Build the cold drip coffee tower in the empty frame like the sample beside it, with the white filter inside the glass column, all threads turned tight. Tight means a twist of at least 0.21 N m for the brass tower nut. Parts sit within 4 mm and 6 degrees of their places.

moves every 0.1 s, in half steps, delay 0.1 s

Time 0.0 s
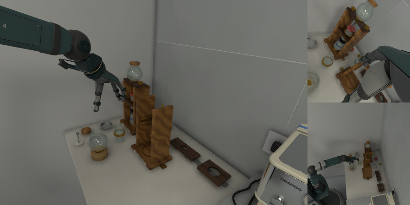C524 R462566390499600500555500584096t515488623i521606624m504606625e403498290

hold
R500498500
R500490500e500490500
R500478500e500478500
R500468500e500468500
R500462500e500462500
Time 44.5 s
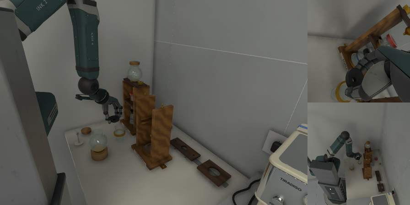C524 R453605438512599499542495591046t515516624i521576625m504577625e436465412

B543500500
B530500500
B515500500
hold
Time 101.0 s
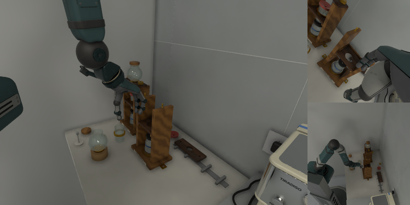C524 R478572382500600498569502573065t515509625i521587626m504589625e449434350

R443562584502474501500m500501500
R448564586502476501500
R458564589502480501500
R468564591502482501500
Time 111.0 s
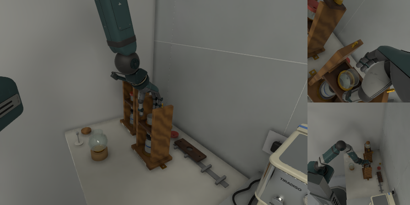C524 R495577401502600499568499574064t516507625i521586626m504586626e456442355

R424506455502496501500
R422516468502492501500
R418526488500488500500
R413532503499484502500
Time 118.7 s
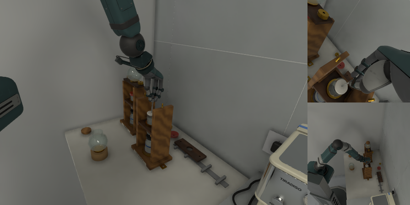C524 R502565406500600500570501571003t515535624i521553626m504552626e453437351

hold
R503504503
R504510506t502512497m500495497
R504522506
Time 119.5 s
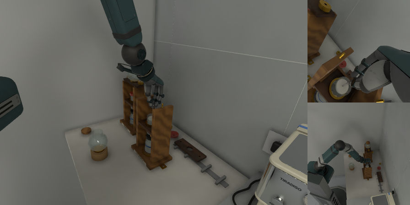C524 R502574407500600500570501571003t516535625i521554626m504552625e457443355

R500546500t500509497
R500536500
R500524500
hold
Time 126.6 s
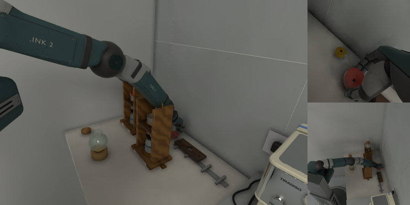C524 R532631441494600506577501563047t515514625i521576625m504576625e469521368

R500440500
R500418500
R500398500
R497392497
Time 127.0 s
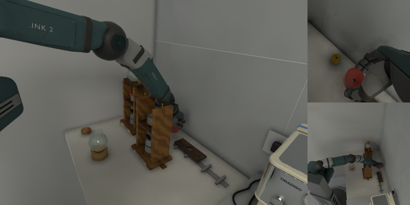C524 R532618441494600507577500563047t516514625i521576625m504576625e471502370

R490402487
R483414475
R469422456499502502500
R460424438
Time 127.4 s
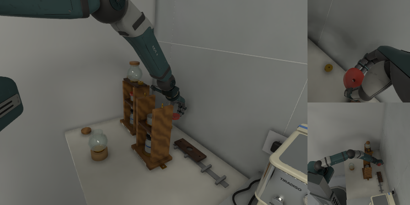C524 R530598438495600507578500563047t516514625i521576625m504576625e470479368

R451426428499502502500
R446430425499502502500
R438440424499502502500
R433450424
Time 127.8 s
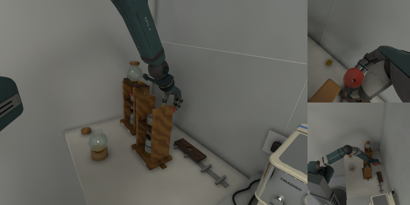C524 R520583423495600507579500561047t516514625i521576625m504576625e465457361

R431468430
R433486439
R445500456
R462506472
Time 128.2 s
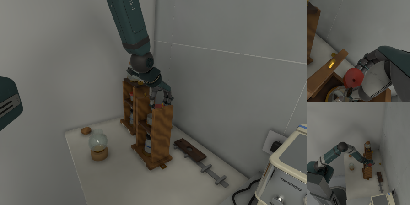C524 R506577409494600507579500561047t516514625i521576625m504576625e459446356

R481504485
R494502495
hold
hold
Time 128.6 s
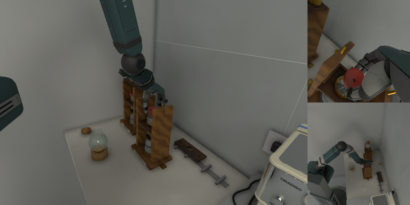C524 R502578406494600507579501561047t516514625i521576625m504576625e459446356

hold
R500510500500498500500
R500522500
R500526500
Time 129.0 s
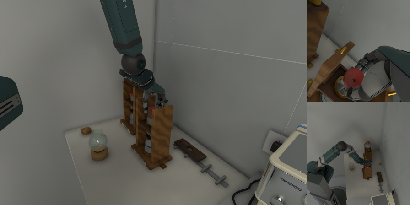C524 R502579406494600507579501562047t516514625i521576625m504576625e459446356

R500522500501500498500
R500512500
hold
R500500500
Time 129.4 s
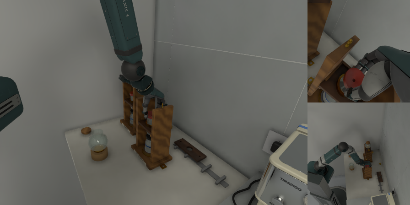C524 R502583406495600507578500562047t516514625i521576625m504576625e461449358

hold
Rt501509499i499495499m501496499
Rt500503500i500498500m500499500
R500498500t500499500i500501500m500501500
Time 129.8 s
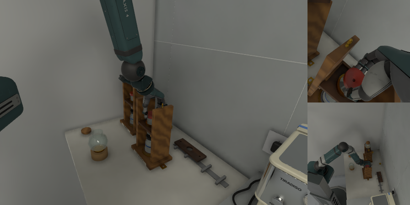C524 R502583406495600507578500562047t516514625i521576625m504576625e461450358

R500496500t500497500i500503500m500503500
R500494500t500495500i500505500m500505500
R500484500t500484500i500518500m500518500
R502472501t500488500i500515500m500516500
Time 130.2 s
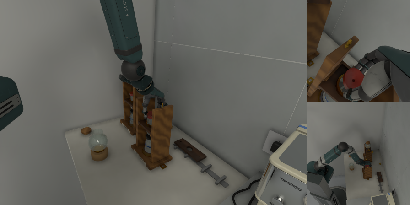C524 R502582406495600507578500562056t516509625i521580625m504580625e460448357

R507468503m500511500
R516470507499502502500t500499500
R538478517501506503500
R563488526500510504500
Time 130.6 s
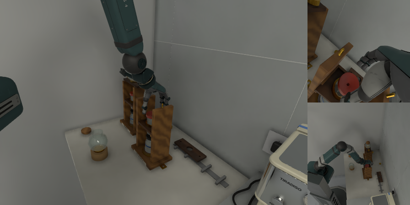C524 R504577407494600507579500562080t516499625i521594625m504594626e459445356

R582500532500512504500
R590512534502512505500
R592524525503514503500
R590534514504516502500
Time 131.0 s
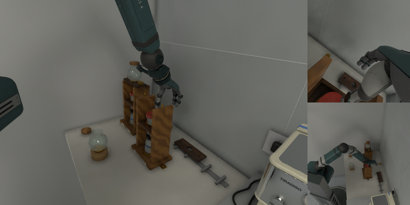C524 R519576413492599508583503555080t516499625i521594625m504594626e464451356

R588544495504516502500
R586550479504518502500t500500499
R582552469504518502500
R573548465504518500500
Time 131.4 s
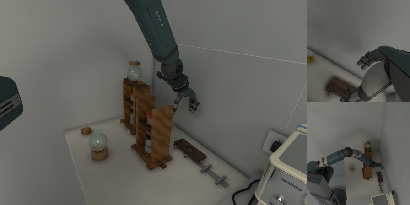C524 R539586413490599511590504544079t516500625i521594625m504594626e475468356

R555538470503514499500
R536526479503508499500
R518512488
R507504494500502500500
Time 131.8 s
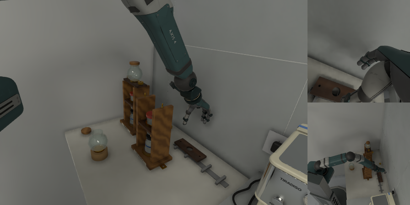C524 R549593408491599514593504536080t516499624i521594625m504594626e480475354

hold
hold
R498514499
R498532499
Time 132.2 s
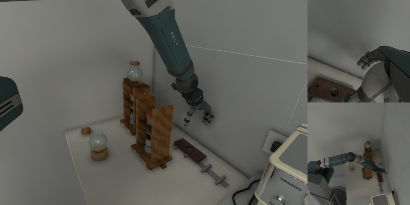C524 R550593408491599514593504535080t516499624i521594625m504594626e480476354

R498560499
R500582500
R500594500
R500592500
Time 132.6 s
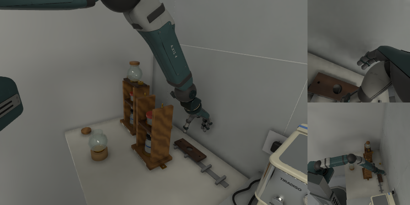C524 R549604408490599514593504536080t516499624i521594625m504594626e482484355

R499572497
R499546497501500498500
R501522498
hold
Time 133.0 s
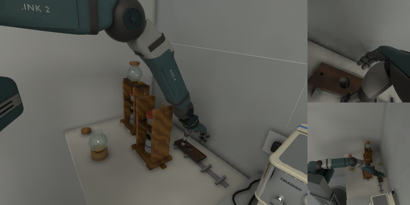C524 R549620408491599514593504536080t516499624i521594625m504594626e483499356

hold
hold
hold
R499510502
R499522502
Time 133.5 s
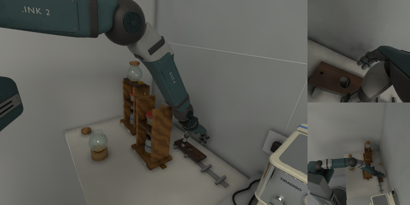C524 R550621408491599514593503536080t516499624i521594625m504594626e483499356

R500536500
R500540500
R500534500
R500522500
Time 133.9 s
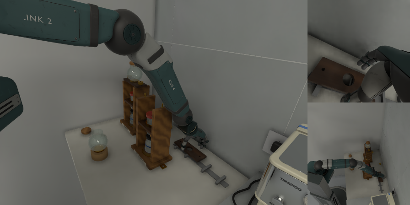C524 R550628408491599514593504536080t516499624i521594625m504594626e482508356

R500512500
hold
hold
hold
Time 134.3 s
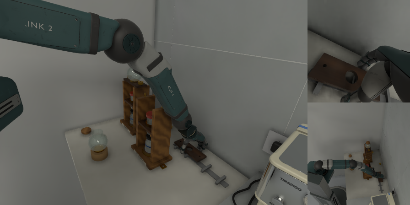C524 R549630408491599514593504536080t516499624i521594625m504594626e482510356

Rt500507500i500494500m500495499
hold
Rt500507500i500494500m500495500
Rt499506500i500494500m500495500
Rt499506500i500494500m500495500
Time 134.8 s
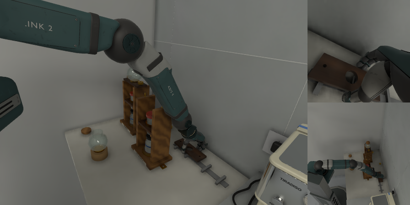C524 R549630408491599514593503536067t516506624i521588625m504589625e482510356

Rt500505500i500495500m500495500
Rt500505500i500495500m500495500
Rt500500501i500495500m501500500
Rt500499500i500495500
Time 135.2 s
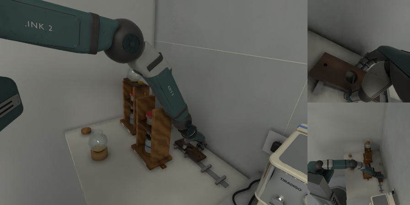C524 R549630408491599514593503536058t515510624i521582625m504584625e482510356

Rt500503500i500499500m500499500
Rt501510499i500497500m500497500
Rt501516499i500494500m500495500
Ri500492499
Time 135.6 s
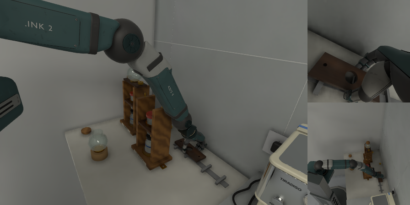C524 R549630408491599514593503536056t515511624i521580625m504584625e482510356

Rt500514499i499491499m500494499
Ri499490499
hold
hold
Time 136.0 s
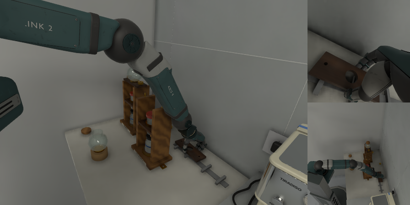C524 R549630408491599514593503536055t515512624i521580625m504583625e482510356

R500484500
R500466500
R500440500
R498420499
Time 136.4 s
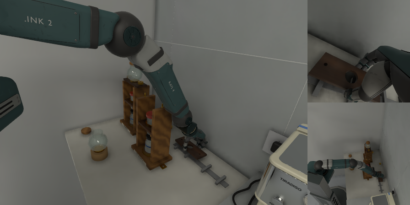C524 R549624408491599514593503536055t515512624i521580625m504583625e482503356

R500400500
R497392501
R490396502
R482408505499498502500
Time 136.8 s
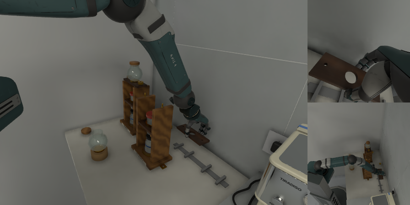C524 R549603408491599514593503536055t515512624i521580625m504583625e481482355

R482432507
R484456506499498502500
R489478504
R495492502500498500500
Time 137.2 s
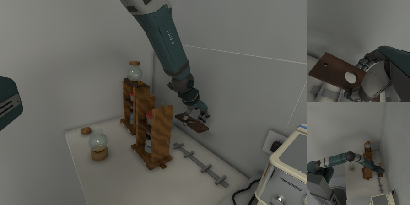C524 R546593409491599514593504537055t515512624i521580625m504583625e479473355

hold
hold
B501500500
B509500500
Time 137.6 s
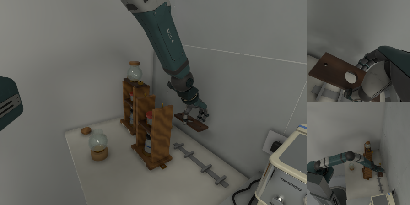C524 R545592409491599514593503537055t515512624i521580625m504583625e478472355

B521500500
B530500500
B526500500
hold
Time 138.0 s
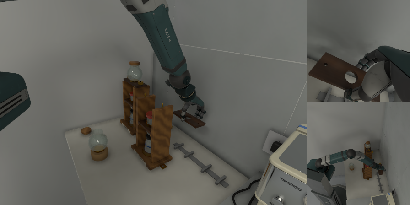C524 R544593419491599514593504537055t515512624i521580625m504583625e477472365

hold
R501496492
hold
hold
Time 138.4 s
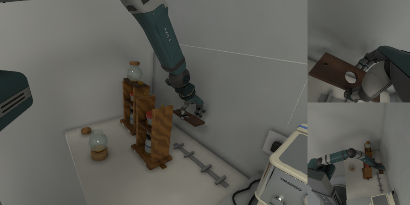C524 R544592419491599514593503537055t515512624i521580625m504583625e477472365

hold
hold
R493486497
R484472497
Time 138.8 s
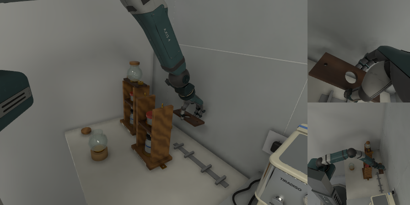C524 R544592419491599514593504537055t515512624i521580625m504583625e477472365

R471448491
R460430487
R451414483500498500500
R443408481
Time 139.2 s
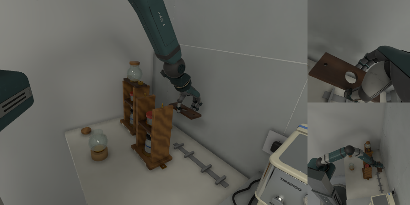C524 R536578416491599515593503538055t515512624i521580625m504583625e471457362

R434410477499498502500
R426418474501498503500
R418434468
R411452463502498501500
